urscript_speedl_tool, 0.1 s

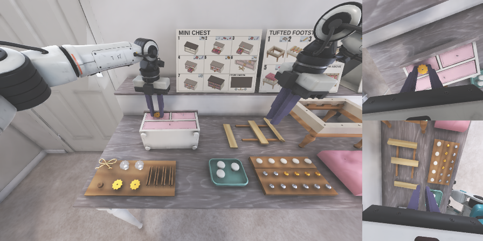R 321 276 317, 0 100 1, -1 1 -100, 17. L -110 349 433, 0 100 0, 98 -1 -19, 33. Base. Head 0 42. Camera 488, 0 67 74, 100 0 0

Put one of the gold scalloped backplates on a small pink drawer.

speedl(in_tool([0.000, 0.000, 0.000, 0.00, 0.00, 0.00]), a=5) # right
rq_move(220) # right
speedl(in_tool([0.000, 0.000, 0.015, 0.00, 0.00, 0.00]), a=5) # left
rq_move(208) # left
set_base([0.000, 0.000, 0.00])
set_head([0.00, 0.00])
